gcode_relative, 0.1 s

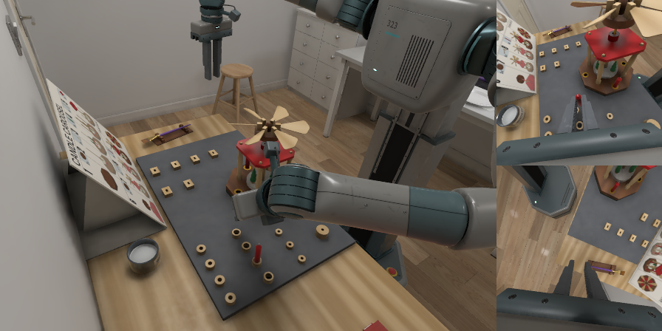R 523 -388 224, 1 -1 -100, 96 27 1, 25. L 674 89 109, -10 -64 -77, -99 16 0, 11. Base. Camera 952 495 622, -44 -65 -62, -85 52 6

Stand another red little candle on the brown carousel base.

T2 G91 G1 X-6.6 Y-17.9 Z0.6 A0.1 B0.0 C-3.6 S0.4
